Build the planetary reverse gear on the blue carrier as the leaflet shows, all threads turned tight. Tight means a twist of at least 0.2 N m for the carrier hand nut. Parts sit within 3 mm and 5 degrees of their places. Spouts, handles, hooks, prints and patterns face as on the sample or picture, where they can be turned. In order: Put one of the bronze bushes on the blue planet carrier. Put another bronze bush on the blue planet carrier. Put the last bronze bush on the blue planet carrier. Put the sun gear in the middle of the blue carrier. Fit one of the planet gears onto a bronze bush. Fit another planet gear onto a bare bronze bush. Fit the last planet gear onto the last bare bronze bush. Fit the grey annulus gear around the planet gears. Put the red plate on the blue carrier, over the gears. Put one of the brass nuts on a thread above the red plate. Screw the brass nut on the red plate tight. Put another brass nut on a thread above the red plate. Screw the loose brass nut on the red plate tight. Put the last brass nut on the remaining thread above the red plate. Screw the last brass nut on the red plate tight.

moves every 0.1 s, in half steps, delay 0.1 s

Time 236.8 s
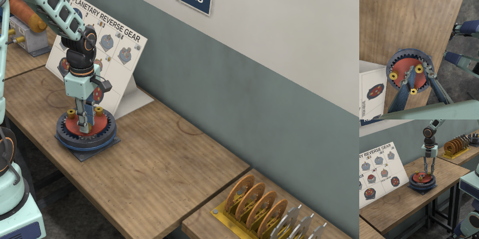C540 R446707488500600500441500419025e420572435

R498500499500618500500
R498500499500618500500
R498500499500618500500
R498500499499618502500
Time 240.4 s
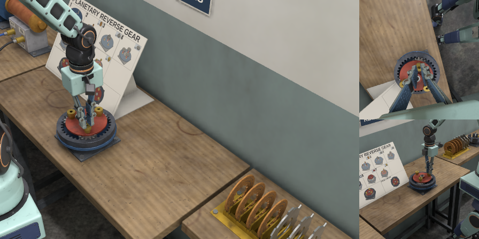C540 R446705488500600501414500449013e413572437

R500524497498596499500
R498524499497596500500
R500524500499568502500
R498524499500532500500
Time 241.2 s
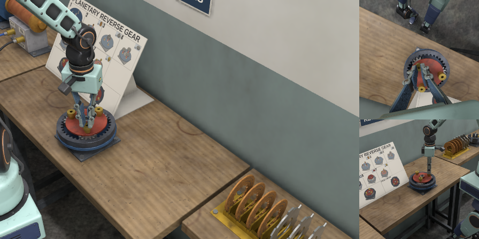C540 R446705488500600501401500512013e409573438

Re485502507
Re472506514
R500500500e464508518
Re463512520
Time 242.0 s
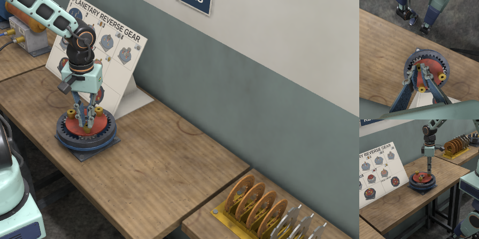C540 R446704488500600500401500513013e395577445

Re451528529
Re450532530
Re449538532
Re449544532
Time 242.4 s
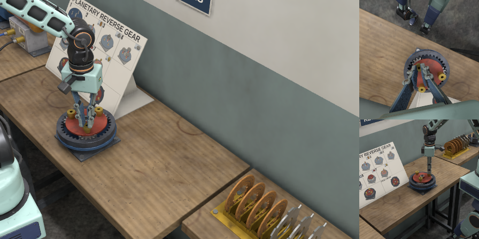C540 R446704488500600500401500513013e384584452

Re448548534
Re449554535
Re451558536
R500500500500500500540e455562537
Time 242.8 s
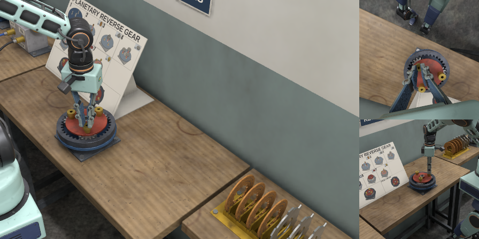C540 R446704488500600500401500513013e373596459

R500474500500500500540e467538515
R498440499500500500540e481500486
R495416494500500500540e486478465
R490410487500500500536e483472455
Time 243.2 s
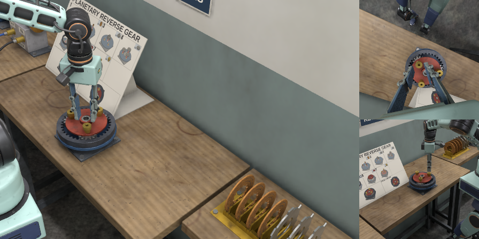C540 R446693487500600500401500512048e367598457

R485418484e482478457
R483434483
R486456485
R490472490e489506494
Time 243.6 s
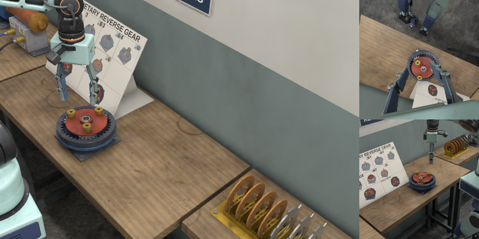C540 R442677484501600501401501513070e363595449

R494486495e494510505
R498496499499500502500e498506506
Re502500504
hold
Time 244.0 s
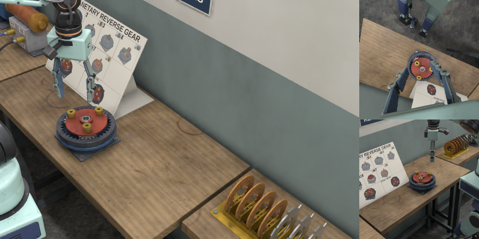C540 R442676483500600500401500513070e361596450

hold
hold
hold
hold
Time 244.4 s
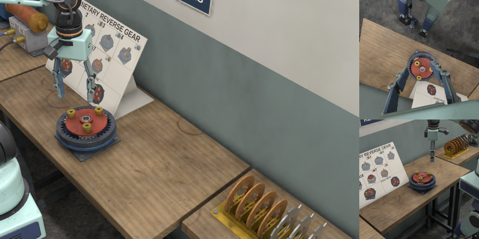C540 R442676483500600500401500513070e362596450

hold
hold
hold
hold
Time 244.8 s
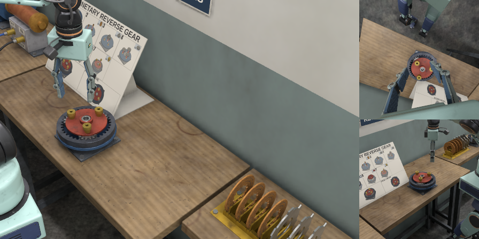C540 R442676483500600500401500513070e362596450

done
